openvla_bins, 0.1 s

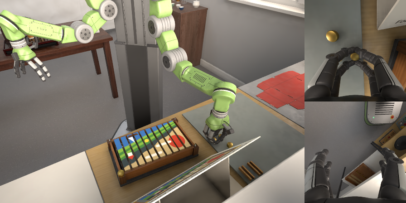R -581 -128 989, 3 79 61, 96 15 -24, 126, tips 18 -74 147, 18 74 147, -18 74 147, -18 -74 147. L 275 168 908, 3 79 61, -94 23 -24, 0, tips 19 4 146, 18 -6 146, -18 -5 146, -18 5 146. Base. Camera 721, -3 -79 -61

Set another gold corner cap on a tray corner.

128 128 128 128 128 128 255 128 128 128 128 128 128 128 128 128 128 128 128 127 120 122 128 128 128 1 128 128 128 128 128 128 128 128 128 128 128 128 128 128 128
